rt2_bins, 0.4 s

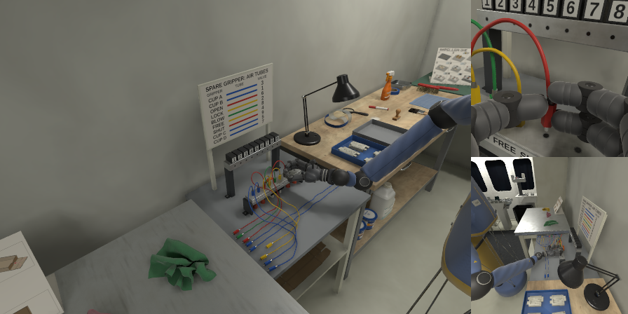R 851 -226 127, 94 33 -8, 34 -94 5, 1, tips 0 -13 159, 15 7 159, -15 13 161. Base. Camera 176 684 941, 63 -55 -54, -69 -72 -7

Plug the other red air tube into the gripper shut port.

0 128 128 122 128 128 128 255 128 128 128 128 128 128 128 128 128 128 128 128
